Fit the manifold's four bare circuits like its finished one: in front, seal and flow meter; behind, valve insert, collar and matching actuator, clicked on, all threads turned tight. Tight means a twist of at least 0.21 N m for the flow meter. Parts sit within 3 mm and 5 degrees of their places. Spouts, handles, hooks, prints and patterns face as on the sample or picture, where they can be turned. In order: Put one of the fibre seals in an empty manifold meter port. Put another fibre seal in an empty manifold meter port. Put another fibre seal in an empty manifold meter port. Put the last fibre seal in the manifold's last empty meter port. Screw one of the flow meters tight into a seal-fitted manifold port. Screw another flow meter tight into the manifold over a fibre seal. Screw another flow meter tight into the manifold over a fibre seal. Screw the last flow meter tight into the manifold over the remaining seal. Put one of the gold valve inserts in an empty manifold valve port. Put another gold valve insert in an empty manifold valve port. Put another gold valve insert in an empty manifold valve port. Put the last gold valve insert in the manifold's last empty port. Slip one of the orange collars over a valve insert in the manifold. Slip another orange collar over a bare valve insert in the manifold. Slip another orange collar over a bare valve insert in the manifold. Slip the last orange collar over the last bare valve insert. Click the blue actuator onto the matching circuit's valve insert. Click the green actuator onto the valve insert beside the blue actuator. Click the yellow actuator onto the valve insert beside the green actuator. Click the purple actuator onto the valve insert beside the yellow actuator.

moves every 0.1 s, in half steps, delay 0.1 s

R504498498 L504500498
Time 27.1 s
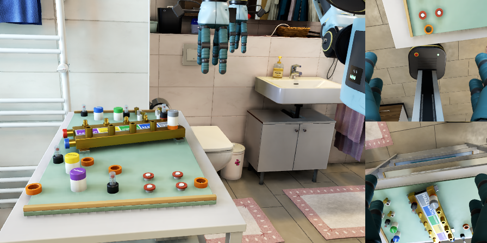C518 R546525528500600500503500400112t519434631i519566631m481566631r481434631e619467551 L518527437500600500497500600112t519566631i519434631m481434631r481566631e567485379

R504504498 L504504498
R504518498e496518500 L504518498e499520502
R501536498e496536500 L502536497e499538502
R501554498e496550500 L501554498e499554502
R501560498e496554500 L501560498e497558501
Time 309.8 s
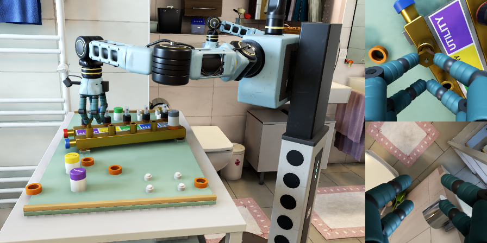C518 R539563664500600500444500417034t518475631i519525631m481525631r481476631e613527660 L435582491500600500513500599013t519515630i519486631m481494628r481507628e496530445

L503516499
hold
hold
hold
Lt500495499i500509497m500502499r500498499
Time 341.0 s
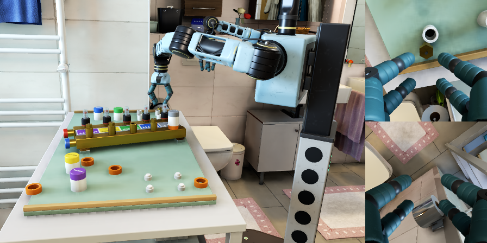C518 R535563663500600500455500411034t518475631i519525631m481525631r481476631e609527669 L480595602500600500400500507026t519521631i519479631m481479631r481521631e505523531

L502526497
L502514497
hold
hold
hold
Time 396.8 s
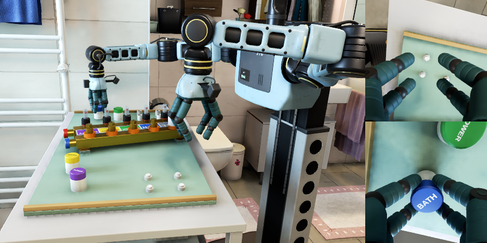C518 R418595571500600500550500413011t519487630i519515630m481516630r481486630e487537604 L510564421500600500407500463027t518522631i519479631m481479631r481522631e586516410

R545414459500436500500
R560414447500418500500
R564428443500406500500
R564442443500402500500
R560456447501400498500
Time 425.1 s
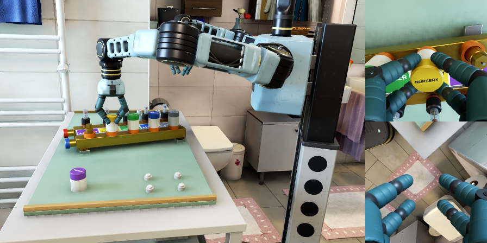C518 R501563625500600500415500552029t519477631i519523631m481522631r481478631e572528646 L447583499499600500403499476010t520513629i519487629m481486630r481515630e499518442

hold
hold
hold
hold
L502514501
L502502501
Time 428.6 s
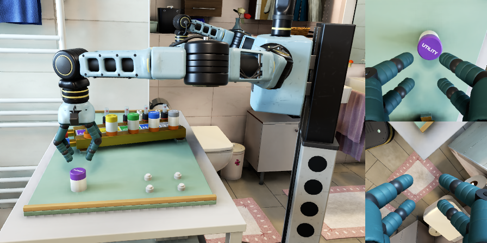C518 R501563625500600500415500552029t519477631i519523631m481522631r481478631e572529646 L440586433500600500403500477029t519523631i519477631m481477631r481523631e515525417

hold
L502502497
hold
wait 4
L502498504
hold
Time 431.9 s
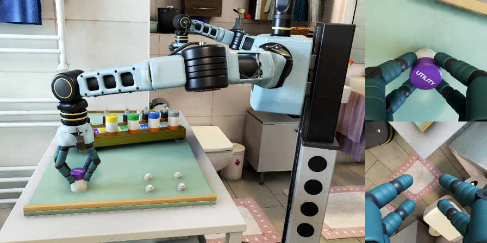C518 R501563625500600500415500552029t519477631i519523631m481522631r481478631e572528646 L440597430500600500409500459019t519517632i519482632m481482632r481517632e515527417

L502492504t500479490i500531483m500532482r500470483
L501478510500498500500t499481491m500530483r500471484
L498462527500494500500i500528485
L494448552500488500500m500528484
L490438580500480500500
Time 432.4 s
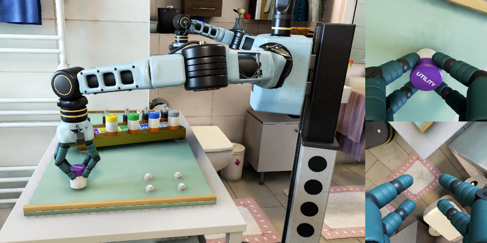C518 R501563625500600500415500552029t519477631i519523631m481522631r481478631e572528646 L440594431500600500409500458013t519514630i519485630m481486630r481514630e514527417

L486436601500470500500
L484436616500458500500
L483440622500448500500
L483444625502440501500e457466568
L483446625502438501500
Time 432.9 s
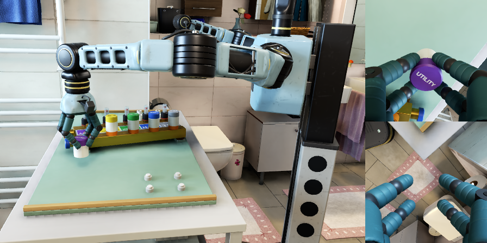C518 R501563625500600500415500552029t519477631i519523631m481522631r481478631e572528646 L437582452500600499422500438013t519514630i519485630m481486630r481514630e508522425

L482450627502440501500
L484456628500448500500
L484464624500458500500
L485474615502470501500
L488490591502480501500
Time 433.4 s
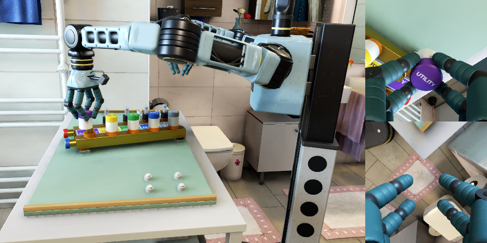C518 R501563625500600500415500552029t519477631i519523631m481522631r481478631e572528646 L432572478500600499452499412013t519514630i519485630m481486630r481514630e500516442

L493506563502488501500
L497514536
hold
hold
hold
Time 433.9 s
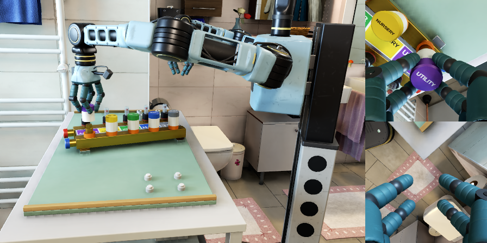C518 R501563625500600500415500552029t519477631i519523631m481522631r481478631e572528646 L430573492500600500461500408013t519514630i519485630m481486630r481514630e497516452

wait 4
L502498497
hold
L502498497500498500500
Lt499483493i501528485m501529484r501472485
hold
hold
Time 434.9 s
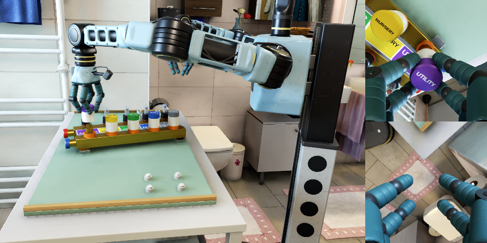C518 R501563625500600500415500552029t519477631i519523631m481522631r481478631e572528646 L430573491500600500461500408013t519514630i519485630m481486630r481514630e497516452

L503508502500506500500
L503518502500510500500
L503526502i501528485m501529484r501472485
L502528501i501528485m501529484r501472485
L503530499i501528485m501529484r501472485
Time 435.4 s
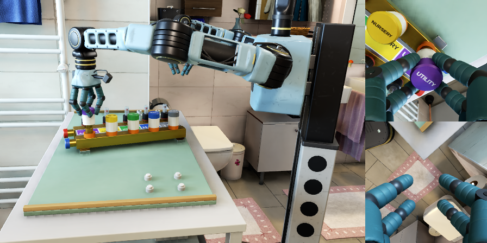C518 R501563625500600500415500552029t519477631i519523631m481522631r481478631e572528646 L430576492500600500458500409013t520514630i519485630m481486630r481514630e496518452

L503530499i501528485m501529484r501472485
L502528497i501528485m501529484r501472485
L502526497i501528485m501529484r501472485
L504524498i501528485m501529484r501472485
L503520499i501528485m501529484r501472485
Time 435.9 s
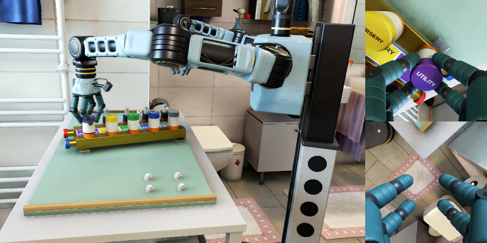C518 R501563625500600500415500552029t519477631i519523631m481522631r481478631e572528646 L430582492500600500458500409013t520514630i519485630m481486630r481514630e496520452

L503520499i501528485m501529484r501472485
L503526499i502528485m502528483r502472484
L501528498i502528485m502528484r502472485
L501528498t499482491
L501528498
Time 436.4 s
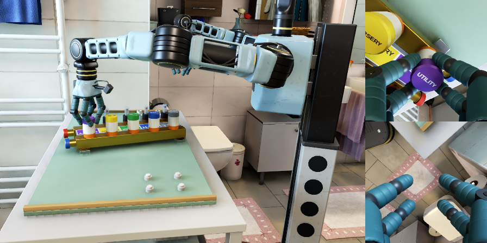C518 R502563625500600500415500552029t519477631i519523631m481522631r481478631e572528646 L430583492499600500458500409012t520514630i519486629m481487630r481515630e496521452

hold
L501528498
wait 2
L501514498
L501502498
L501498498
L501496498
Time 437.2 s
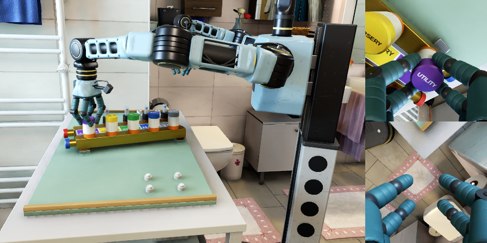C518 R501563625500600500415500552029t519477631i519523631m481522631r481478631e572529645 L430583492500600500458500409012t520514629i519486629m481487630r481515630e496521452

hold
L503496499
hold
hold
Rt500494500i500506500m500506500r500494500 Lt499487495i500521490m500521490r500478490
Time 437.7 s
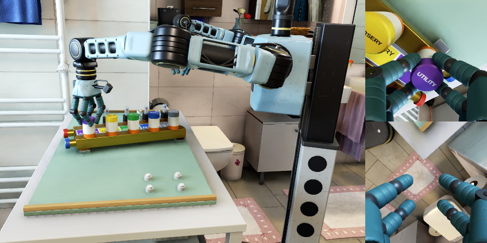C518 R501563625500600500415500552029t519477631i519523631m481522631r481478631e572528646 L430583492500600500458500409012t520514629i519486630m481487630r481515630e496521452

Rt500482500i500518500m500518500r500482500 Lt500495498i500507497m500508497r500492497
Rt500471500i500529500m500529500r500471500 Lt500501500i500499500m500499500r500501500
Rt500471500i500530500m500531500r500469500 L501494498t500503500i500497500m500497500r500503500
Rm500522499 L503482499t499505500i500496500m500496500r500505500
Rr500488499 L504466498t499519501i500482501m500480500r500518500
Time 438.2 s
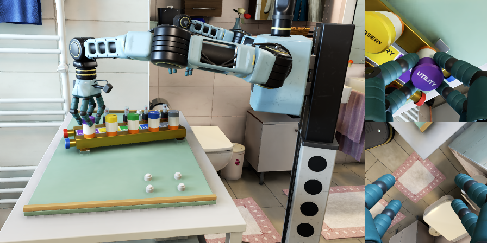C518 R501563625500600500415500552079t519451632i519546632m481546632r481454632e572528646 L430583492500600500458500409017t520516630i519484630m481484630r481517630e496521452

L516450493t499535500i500466499m500465499r500534499
L533440485t499540500i500459499m500460500r500538500
L559430472t499525500i500472500m500472500r500527500e529460440
L584424461t499510500i500486500m500486500e542458418
L601422451e554462406
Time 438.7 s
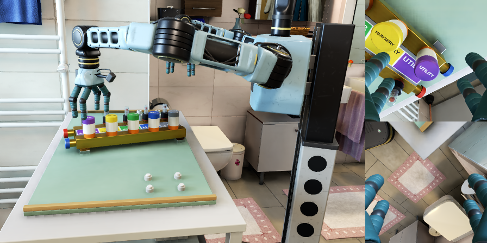C518 R501563625500600500415501552099t519442631i519557631m481558631r481442631e572528646 L434573490500600500458500409095t519557631i519446631m481446631r481553631e498516446

L611424447e559472405
L613426447e563482410
L613430447
L607436450
L598442454
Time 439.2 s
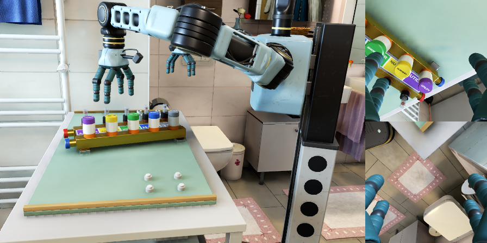C518 R501563625500600500415501552099t519442631i519557631m481558631r481442631e572528646 L456557480499600500458500409100t518558631i519442631m481442631r481558631e511510426

L580454464
L560466473
L537480485
L519490492
hold
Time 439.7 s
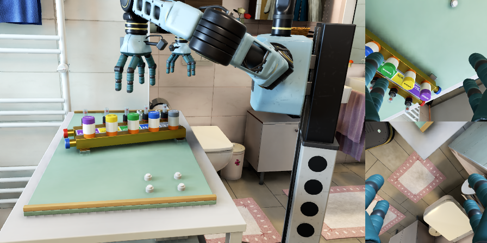C518 R501563625500600500415500552099t519442631i519557631m481558631r481442631e572528646 L471548473499600500457500409100t518558631i519442631m481442631r481558631e520511416

hold
hold
hold
hold
hold
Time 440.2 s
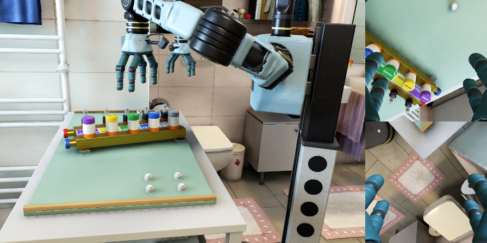C518 R501563625500600500415500552099t519442631i519557631m481558631r481442631e572528646 L472547472500600500457500409100t518558631i519442631m481442631r481558631e520512416

hold
hold
hold
hold
hold
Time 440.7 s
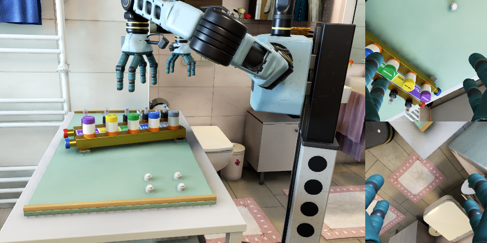C518 R501563625500600500415500552099t519442631i519557631m481558631r481442631e572528646 L472547472500600500457500409100t518558631i519442631m481442631r481558631e520512416

done
